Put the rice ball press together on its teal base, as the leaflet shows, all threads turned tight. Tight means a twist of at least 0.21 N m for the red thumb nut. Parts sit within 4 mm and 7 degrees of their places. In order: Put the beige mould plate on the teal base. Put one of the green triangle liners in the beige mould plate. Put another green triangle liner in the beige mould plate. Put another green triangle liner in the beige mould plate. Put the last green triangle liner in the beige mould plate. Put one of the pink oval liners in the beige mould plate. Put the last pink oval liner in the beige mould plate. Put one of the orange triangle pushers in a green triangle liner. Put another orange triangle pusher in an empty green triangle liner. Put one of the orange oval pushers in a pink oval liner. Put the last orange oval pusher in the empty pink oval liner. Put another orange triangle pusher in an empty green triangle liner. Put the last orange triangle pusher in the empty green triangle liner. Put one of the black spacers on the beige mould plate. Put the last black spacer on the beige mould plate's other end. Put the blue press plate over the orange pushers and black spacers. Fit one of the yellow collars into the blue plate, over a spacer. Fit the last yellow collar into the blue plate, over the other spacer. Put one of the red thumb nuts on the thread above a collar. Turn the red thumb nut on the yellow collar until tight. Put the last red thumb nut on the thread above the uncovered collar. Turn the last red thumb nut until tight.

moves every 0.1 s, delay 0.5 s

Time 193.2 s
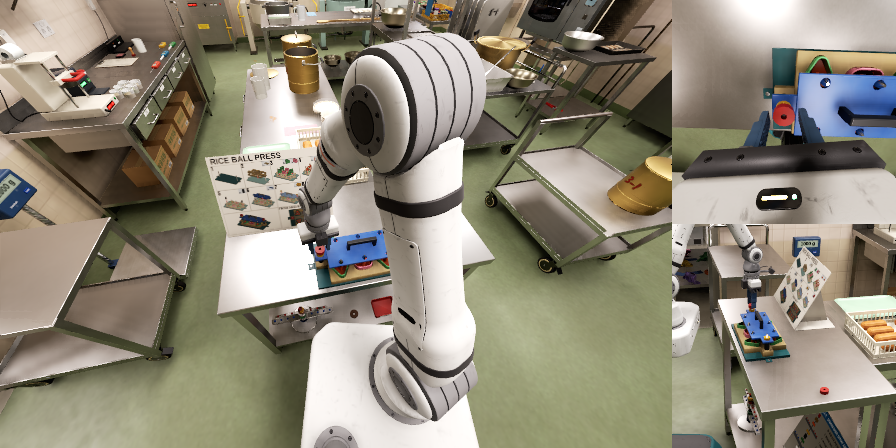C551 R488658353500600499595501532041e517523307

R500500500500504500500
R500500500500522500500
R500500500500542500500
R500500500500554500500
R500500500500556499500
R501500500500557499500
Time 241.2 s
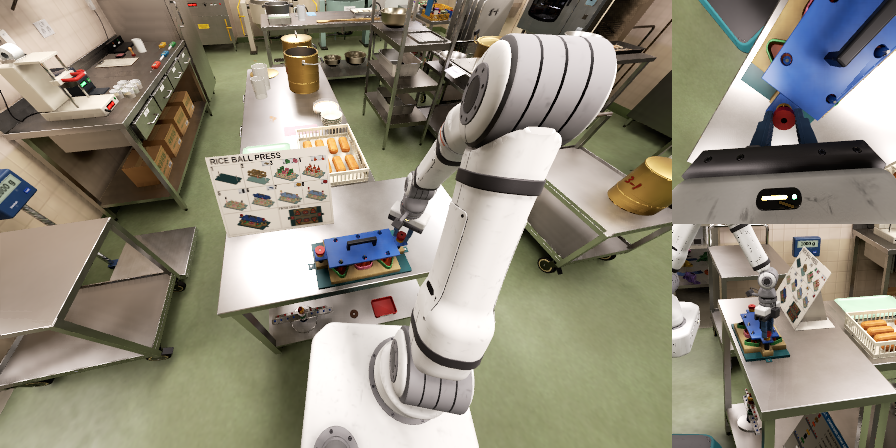C551 R556660368500600499431500572029e549525315

R500499499500560500500
R500499499500559500500
R500499499500559500500
R500499499500560500500
R500499499500560500500
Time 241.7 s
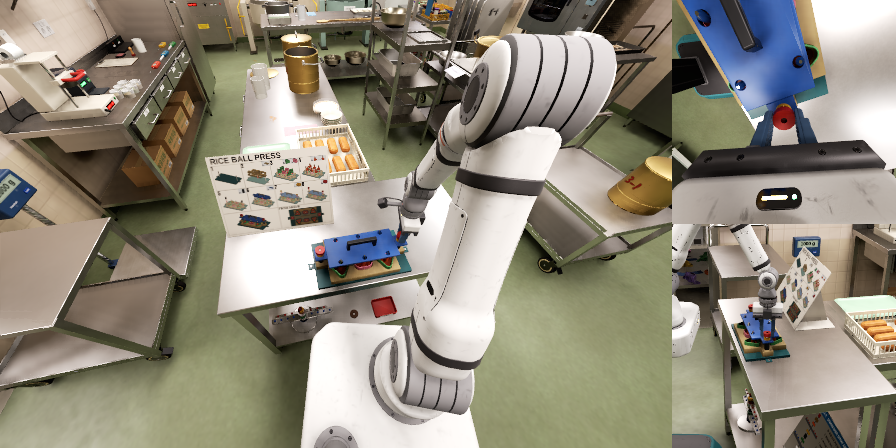C551 R556660368500600499527501596029e549525315

R500499499500548500500
R500499499500526500500
hold
hold
hold
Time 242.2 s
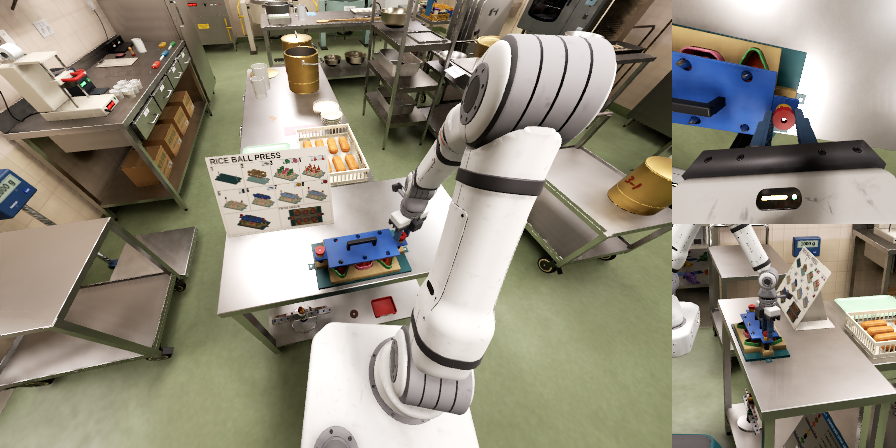C551 R556660368500600499596501527029e549525315

R500499499500500500512
hold
hold
hold
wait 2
R500500500500487500500
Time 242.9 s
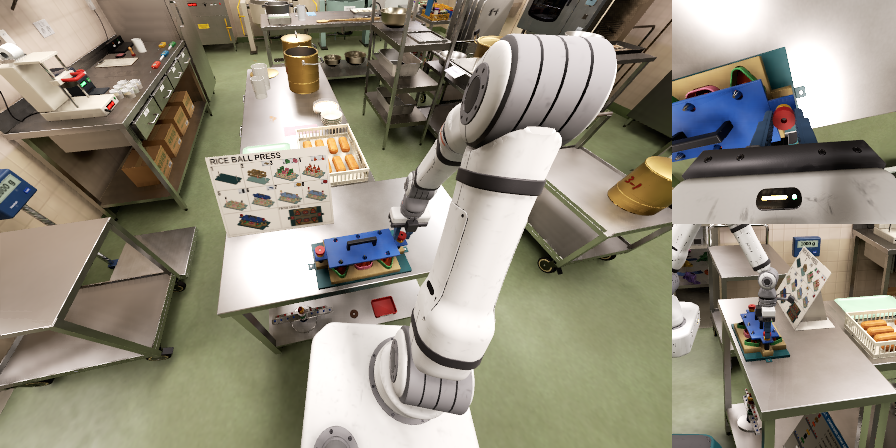C551 R556660368499600499600501504029e549525315

R500500500500465500500
R500500500500448500500
R500500500500441500500
R500499500501440500500
R500499500501440500500
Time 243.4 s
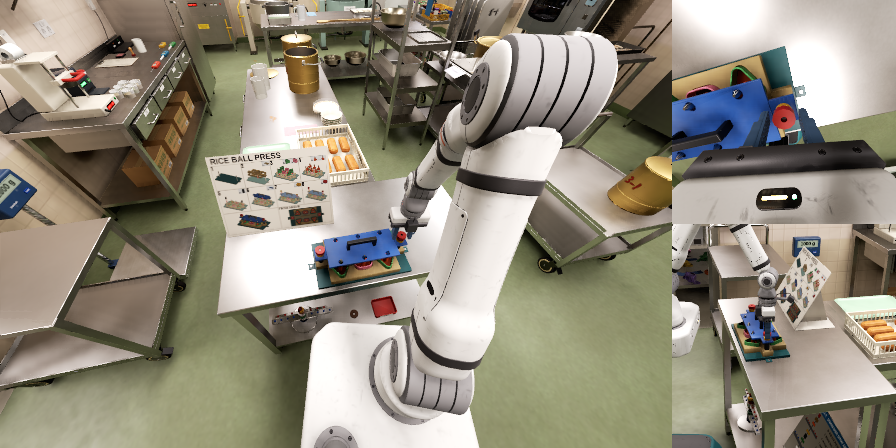C551 R556660367499600499600501509041e549525315

R500500500500441500500
R500500500500441499500
R500500500500440500500
R500499499500440500500
R500500499500440500500
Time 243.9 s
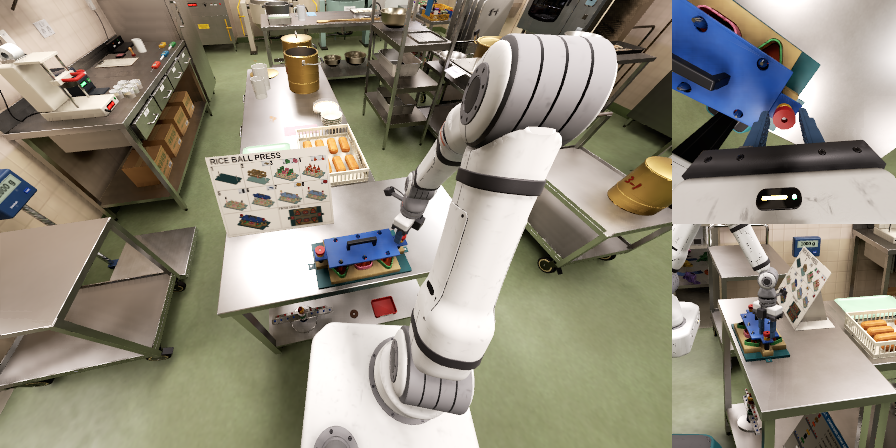C551 R556660368500600500549500587041e549524315

R500500500500440499500
R500500500500440500500
R500500500500441500500
R500500500500441500500
R500500500500440499500
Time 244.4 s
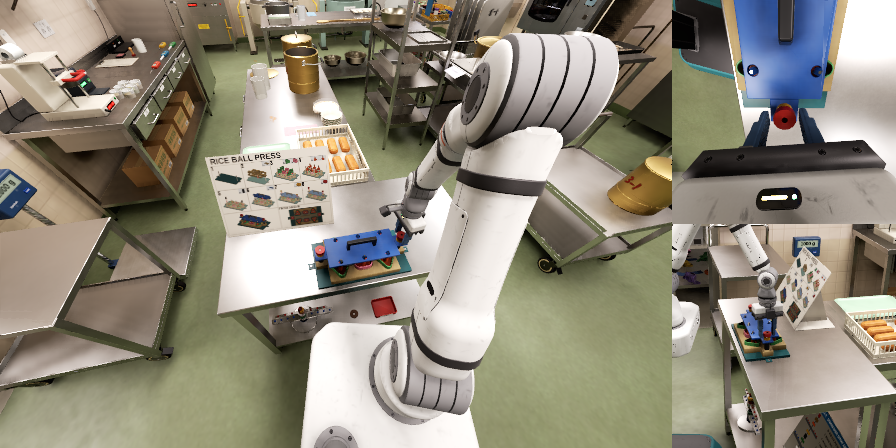C551 R556660367500600500451500587041e549524315

R500500500500440499500
R500500500500440500500
R500500500500440500500
R500499500500440500500
R500499500500441499500
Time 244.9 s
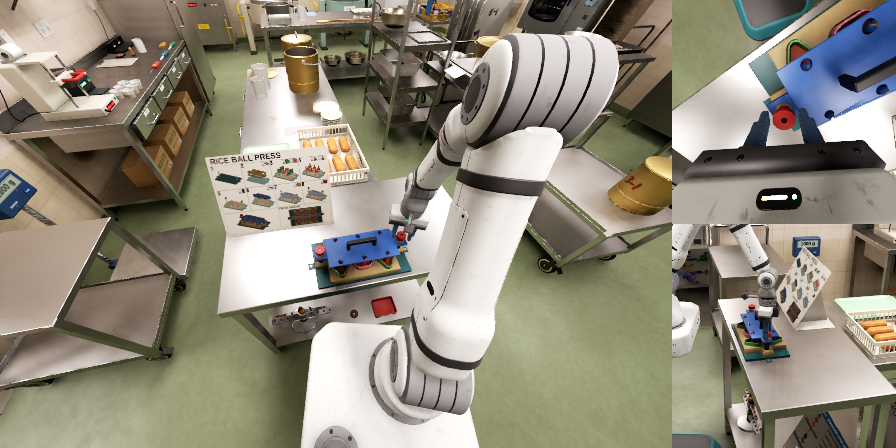C551 R556660367499600500401499513041e549524315

R500500500500441499500
R500500500500440500500
R500500500500440500500
R501500500500440500500
R500500500500440500500
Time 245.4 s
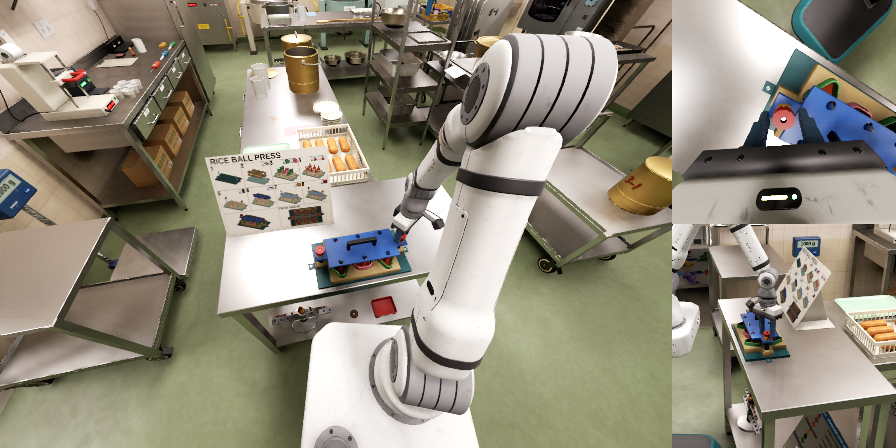C551 R556660368500600500446499416041e549524315

R500500500500453500500
R500499500500475500500
hold
R500500500500499500500
R500500500
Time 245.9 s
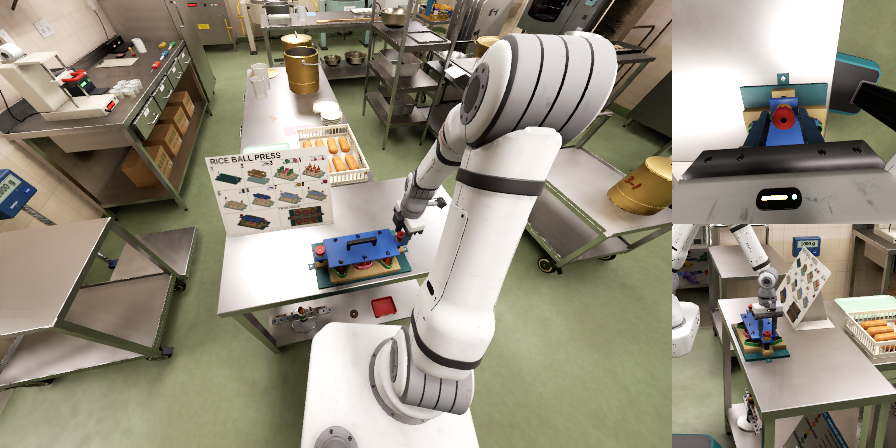C551 R556660368500600499535500406041e549525315

hold
R500500500500500500460
R500500500500500500460
R500500500500500500460
R500499500500501500467
hold
R500499499500500500500
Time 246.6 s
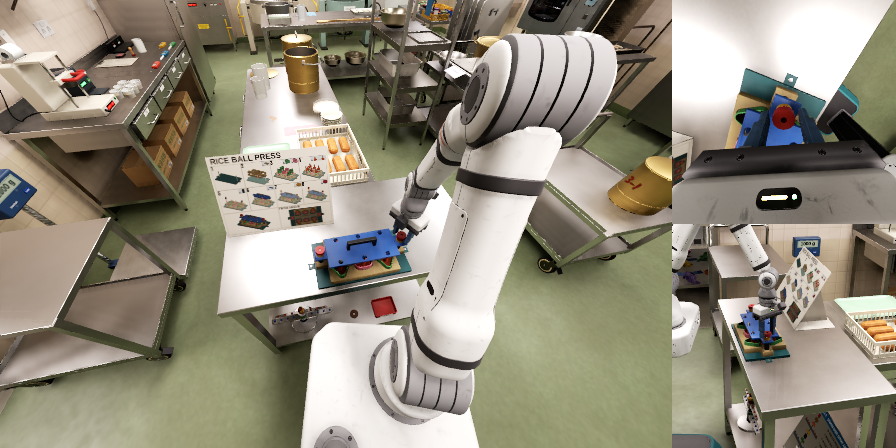C551 R556660368500600499563500423041e549525315

R500499499500503500500
R500499499500523500500
R500499499500544500500
R500499499500557500500
R500499499500559500500
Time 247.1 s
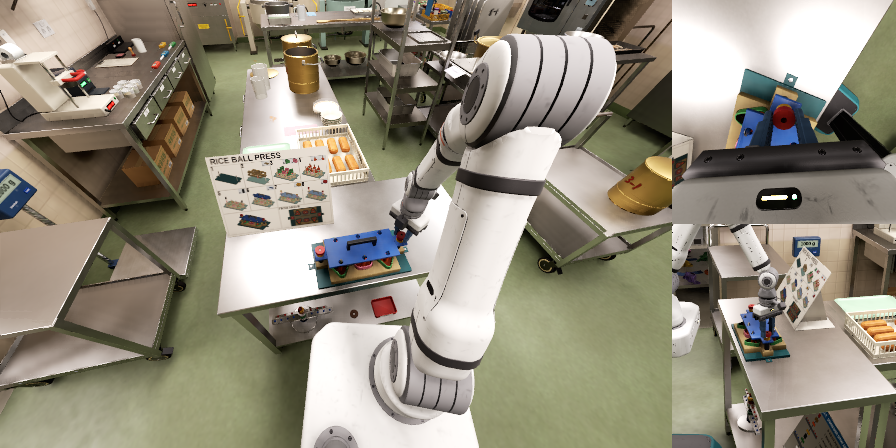C551 R556660368500600499563500422030e549525315

R500499499500560500500
R500499499500560500500
R500499499500560500500
R500499499500560500500
R500499499500560500500
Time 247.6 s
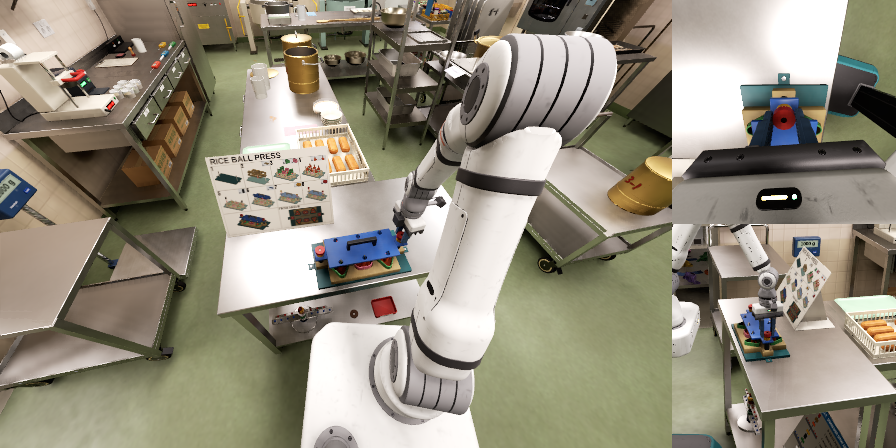C551 R556660368500600499519499402030e549525315

R500499499500560500500
R500499499500560500500
R500499499500560500500
R500499499500559500500
R500499499500559500500
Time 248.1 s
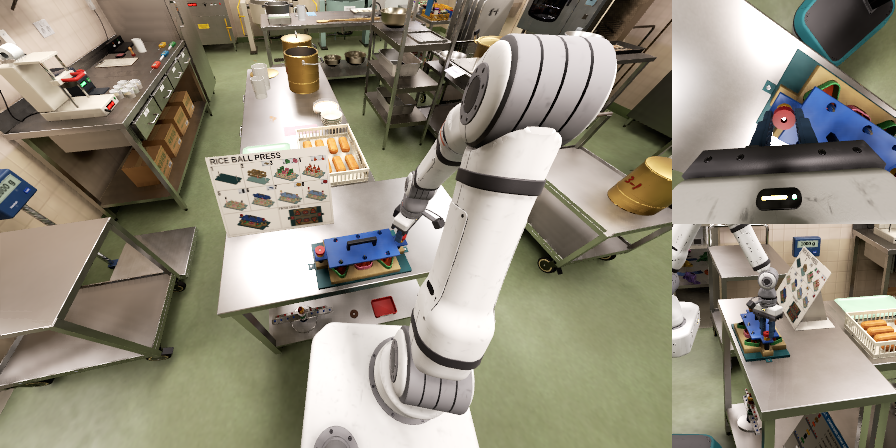C551 R556660368500600499426499433030e549525315

R500499499500560500500
R500499499500560500500
R500499499500560500500
R500499499500560500500
R500499499500560500500
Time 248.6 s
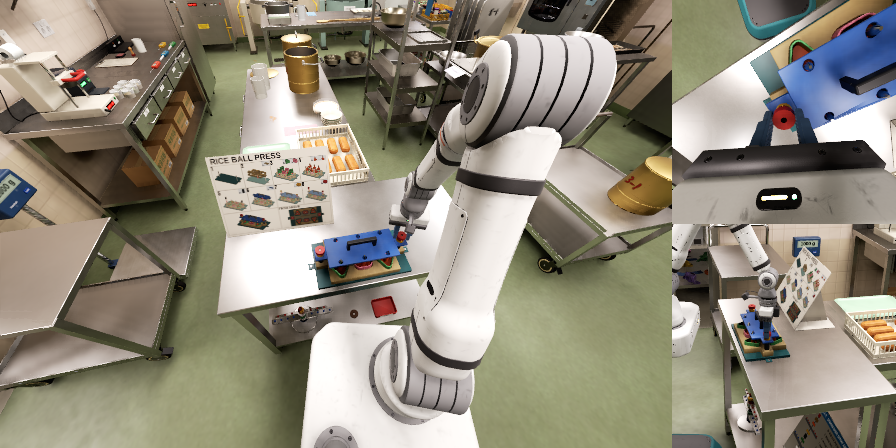C551 R556660368500600499408500539030e549525315

R500499499500560500500
R500499499500560500500
R500499499500560500500
R500499499500560500500
R500499499500560500500
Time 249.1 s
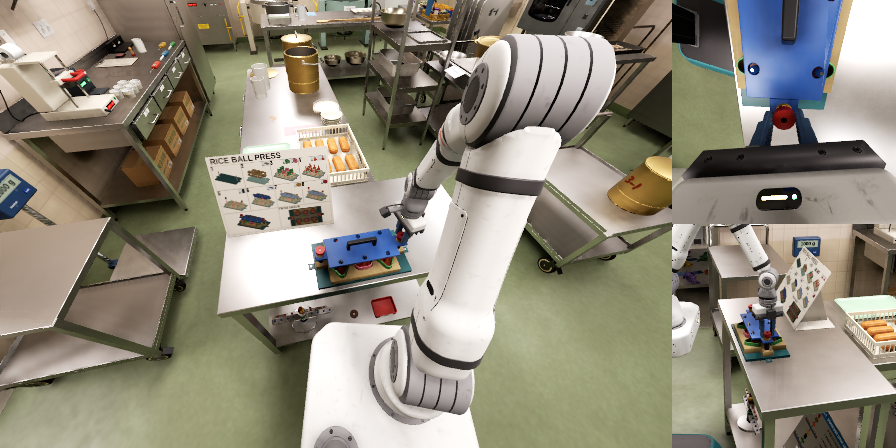C551 R556660368500600499486501599030e549525315

R500498499500560500500
R500498499500556500500
R500498499501537500500
hold
hold
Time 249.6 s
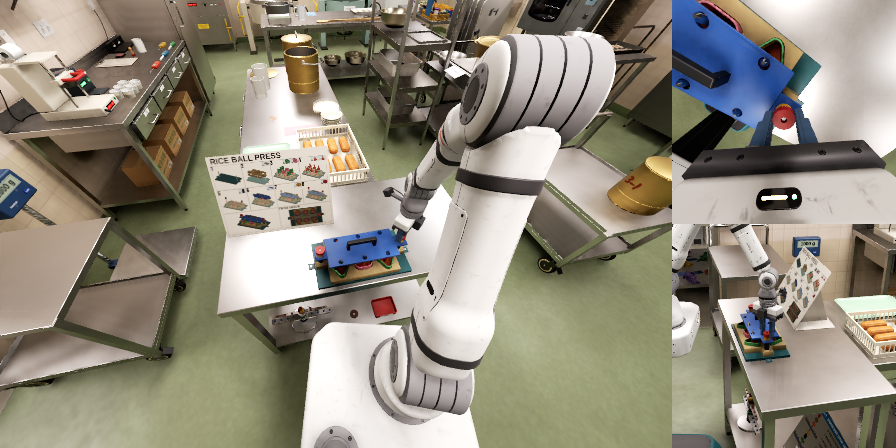C551 R556660367500600499577501563030e549525315

R500498499500500500500
hold
hold
R500498499500500500511
hold
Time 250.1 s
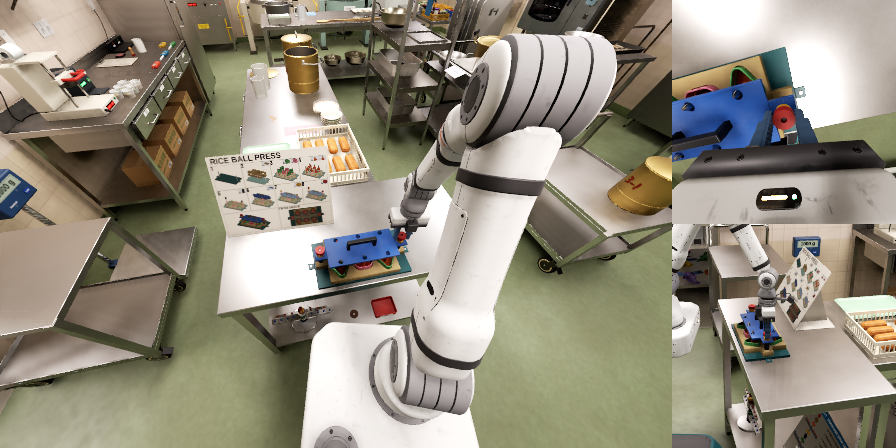C551 R556660367500600500600500505030e549525315

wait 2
R500500500
hold
R500500500500487500500
R500500500500465500500
R500500500500448500500
R500500500500442500500
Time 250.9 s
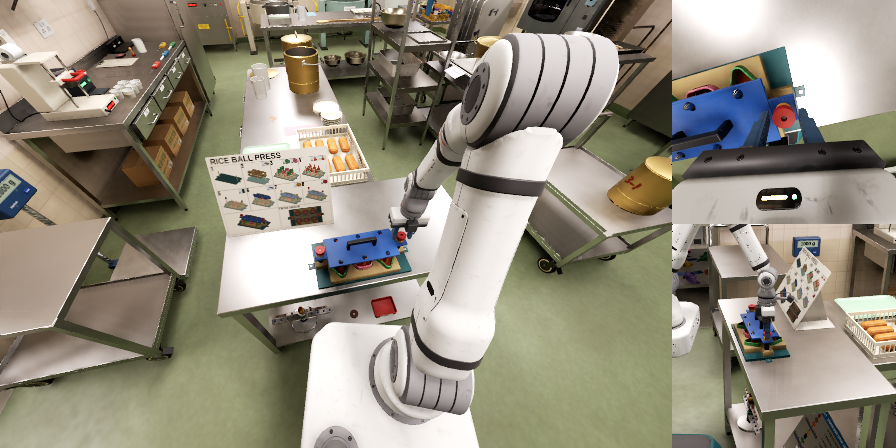C551 R556660368500600500600500504041e549524315

R500499500500440500500
R500499500500440500500
R500500500500440499500
R500500500500440499500
R500500500500440500500
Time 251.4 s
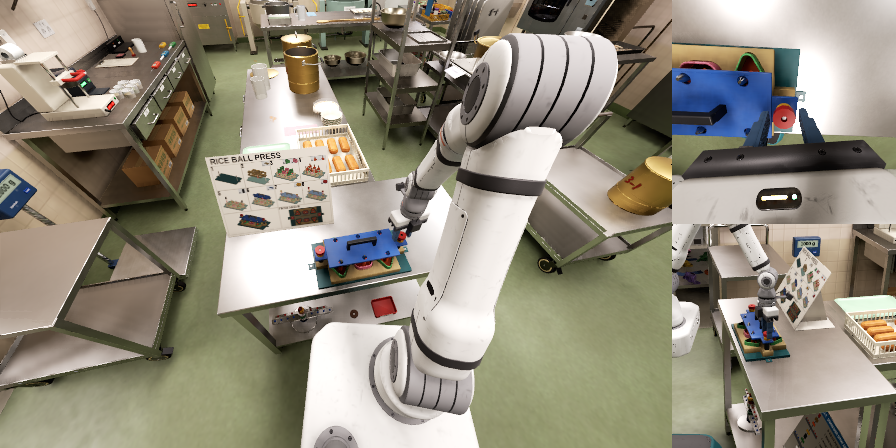C551 R556660368500600500586500552041e549524315

R500500500500440500500
R500500500500440500500
R500500499500440500500
R500499500500441500500
R500500500500441499500
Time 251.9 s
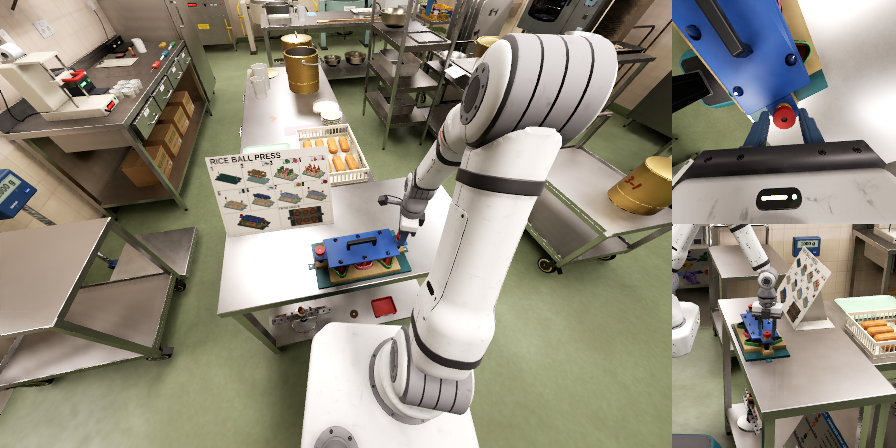C551 R556660368500600500500500600041e549524315

R500500500500440499500
R500500499499440500500
R500499500499440500500
R500500500500440500500
R500500500501440500500
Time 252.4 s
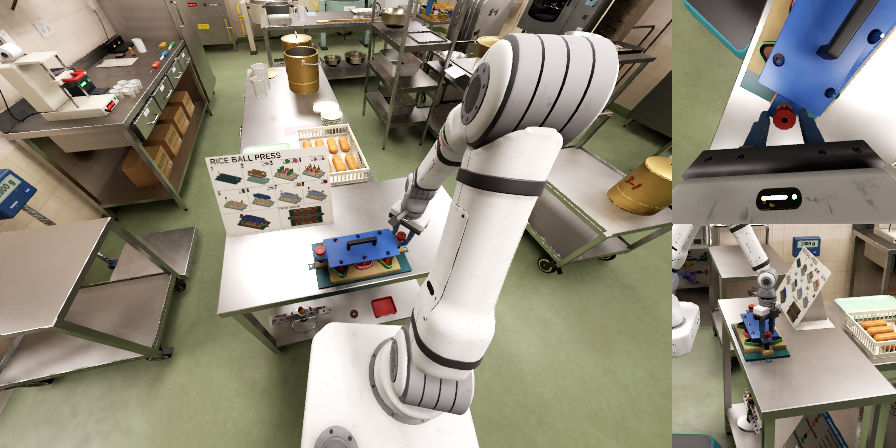C551 R556660368499600500414500552041e549524315

R500500500500440500500
R500499500500440500500
R500500500500440500500
R500500500500441500500
R501500500500441499500
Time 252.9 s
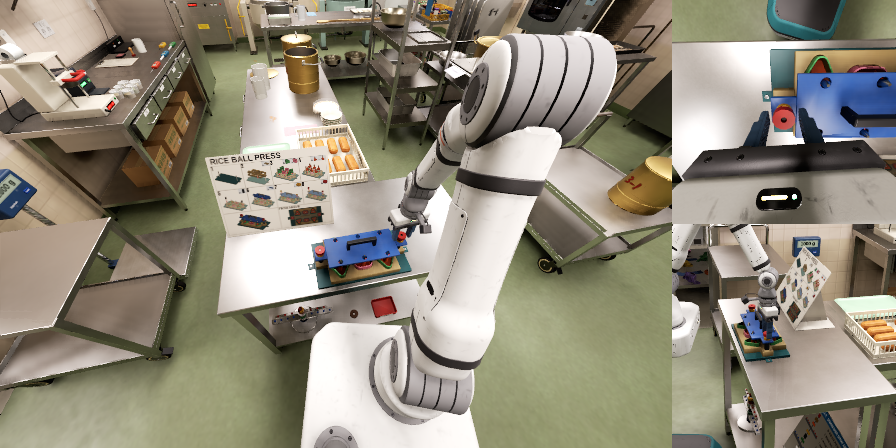C551 R556660367500600499412499453041e549525315

R500499500501440500500
R500499500501440500500
R500500500500452500500
R500500500500474500500
hold
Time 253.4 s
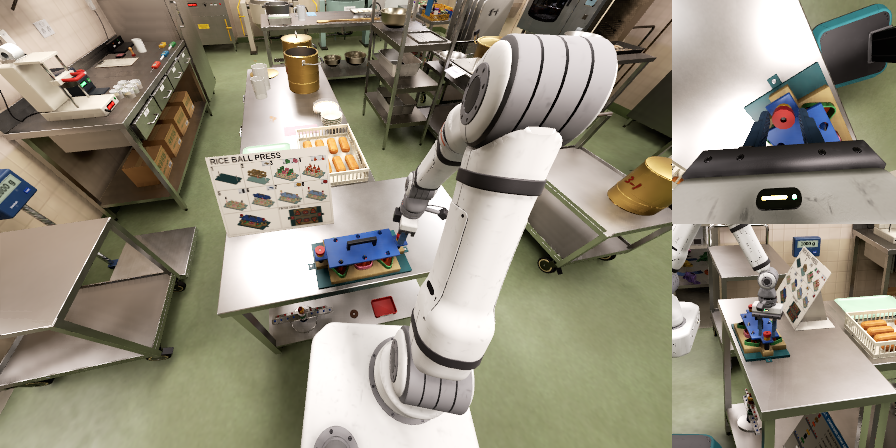C551 R556660368500600499495499400041e549525315

R500500499500500500500
R500500499
hold
R500500500500500500460
hold
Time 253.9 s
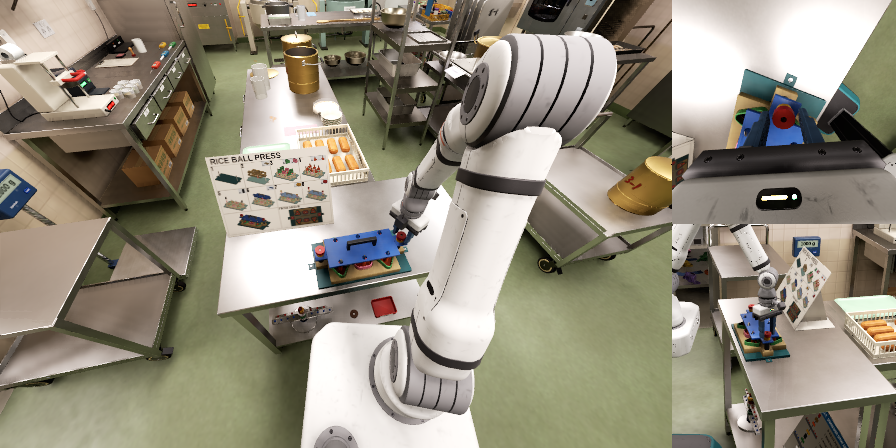C551 R556660368499600500564500423041e549524315

R500500500
hold
R500499500500504500500
R500499500500523500500
R500499500500544500500
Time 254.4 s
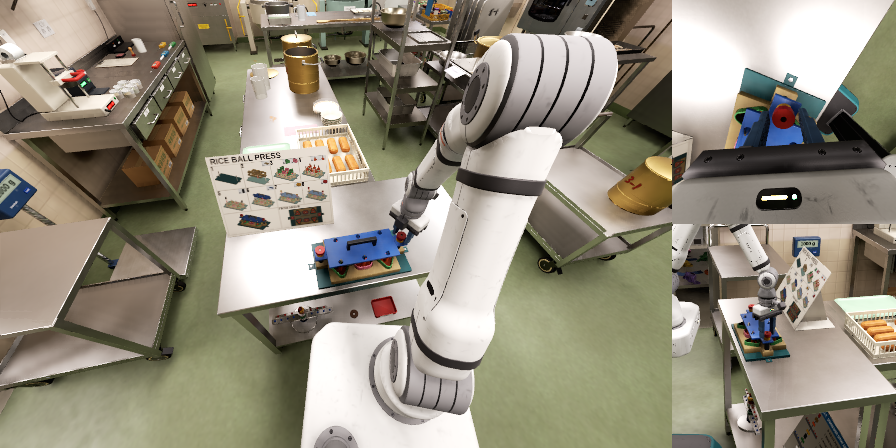C551 R556660367500600499564500423040e549524315

R501499500500557500500
R501499500500559500500
R501499499500560500500
R501499499500560500500
R501499499500560500500
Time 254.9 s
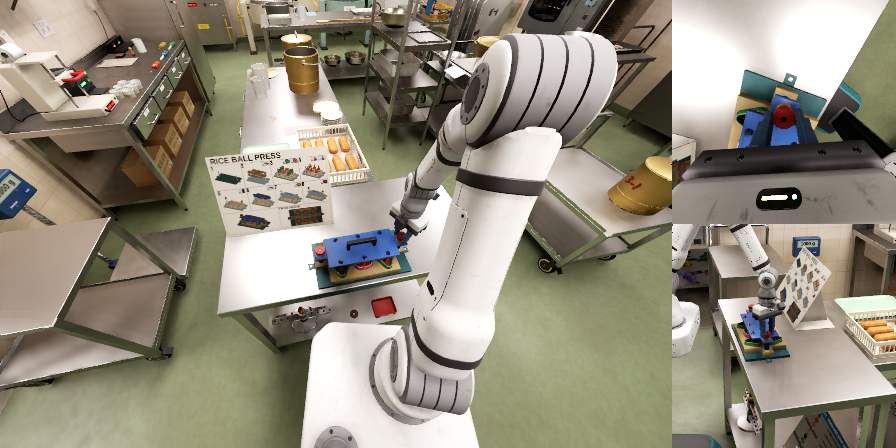C551 R556660368500600500555500416031e549525315

R501499499500560500500
R500499499500560500500
R500499499500560500500
R500499499500559500500
R500499499500559500500
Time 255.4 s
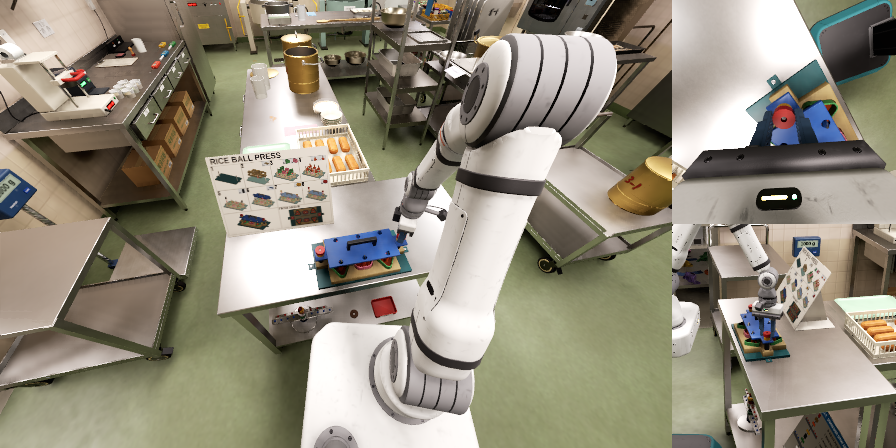C551 R556660368500600500459500409031e549525315

R500499499500560500500
R500499499500560500500
R500499499501560500500
R500499499501560500500
R500499499500560500500
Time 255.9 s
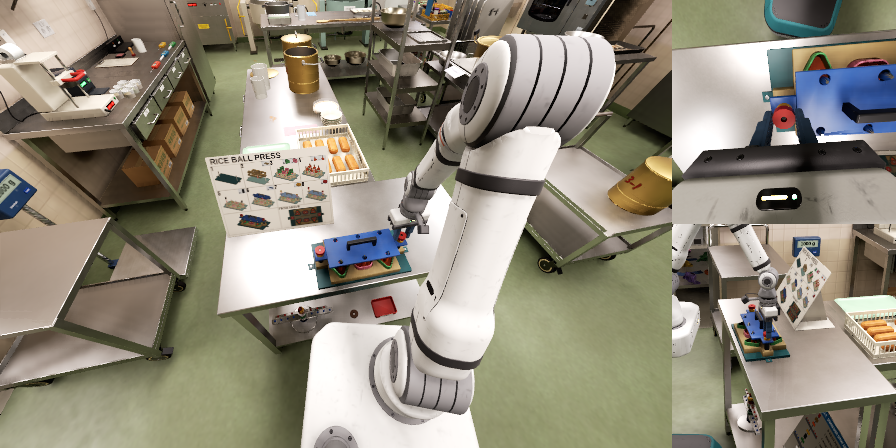C551 R556660368500600499400500498031e549525315

R500499499500560501500
R499499499500560501500
R499499499500560500500
R499499499501560500500
R499499499501560500500
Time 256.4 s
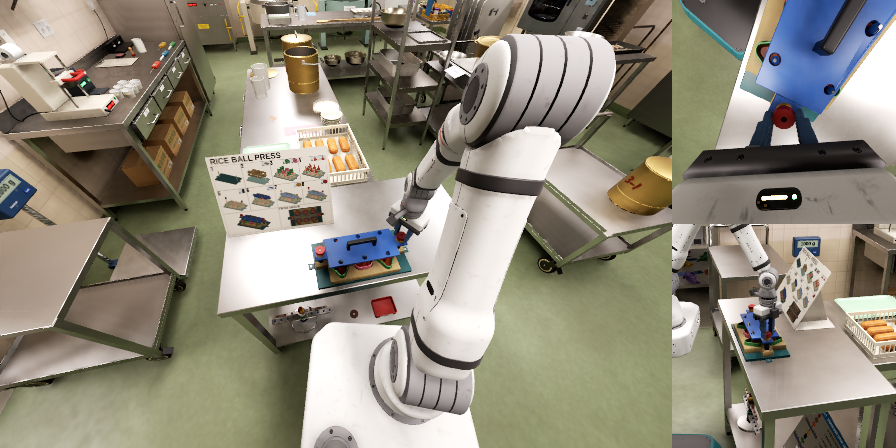C551 R557660368500600499438501579031e549525315

R499499500501560500500
R500499500501560500500
R500499500501560500500
R500499500501556500500
R500498500501537500500
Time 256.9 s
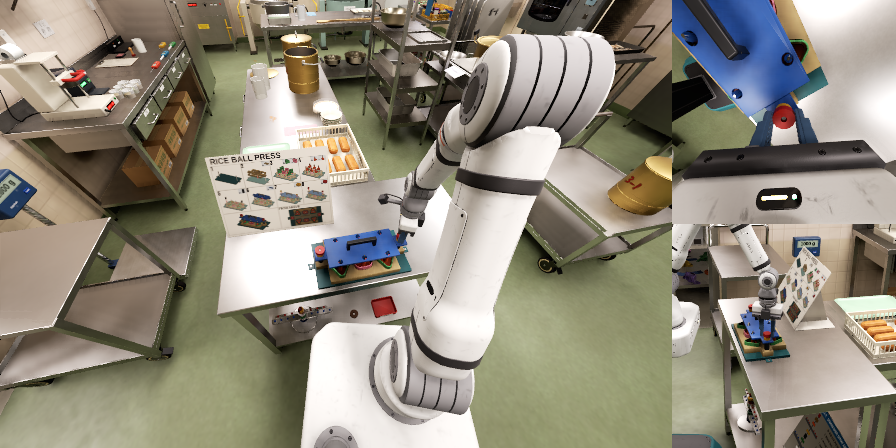C551 R556660367500600499545501589031e549525315

hold
hold
R500498500500500500500
hold
hold
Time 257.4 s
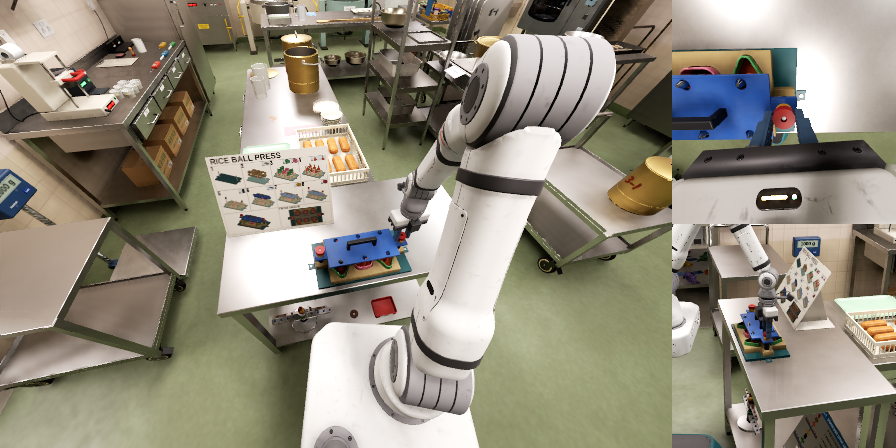C551 R556660367500600499598501519031e549525315

R500498500500500500510
hold
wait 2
R500501500500487500500
R500501500500465500500
R500500499500447500500
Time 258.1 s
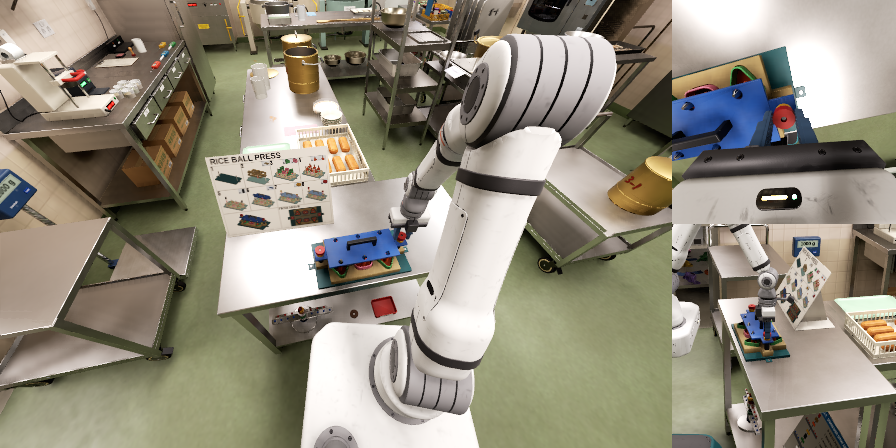C551 R556660367500600499600500505032e549525315

R500499499500441500500
R500500500500440500500
R500500500500439500500
R500500500500439500500
R500499500500439500500
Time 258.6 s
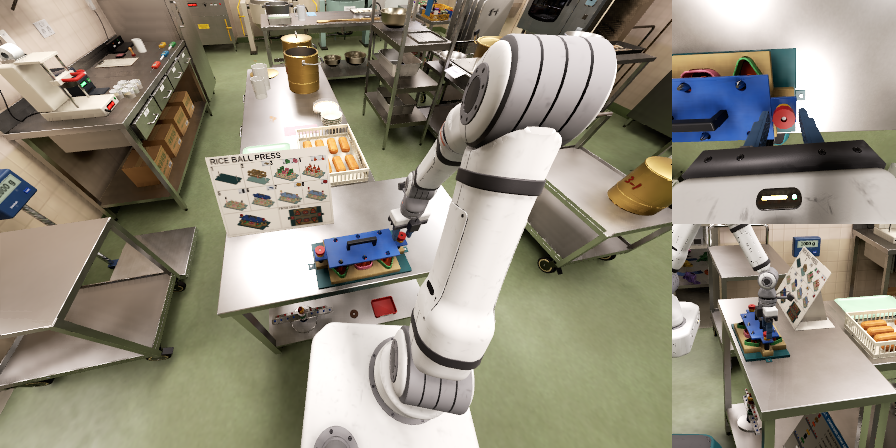C551 R556660368500600499594501535041e549525315

R500500500500439500500
R500500500500439500500
R500500500500439500500
R500500500500440500500
R500500500500440500500
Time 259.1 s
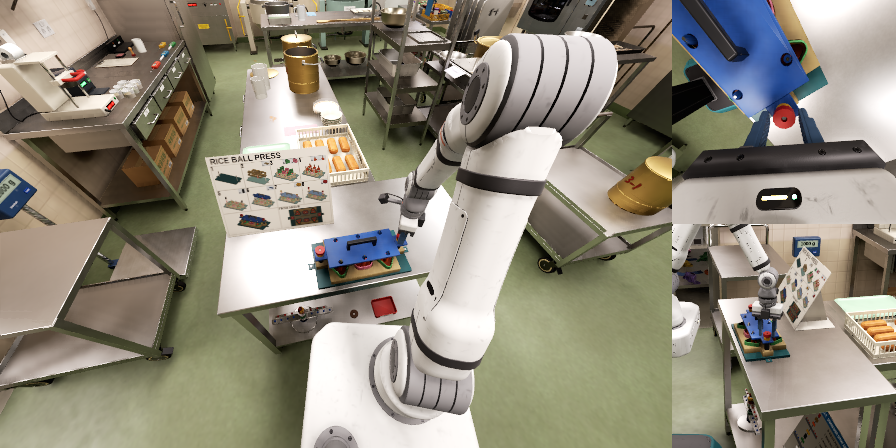C551 R556660368500600499507501600041e549524315

R500500500500439500500
R500499500500439500500
R500499499500439500500
R500500500500439500500
R500500500500439500500
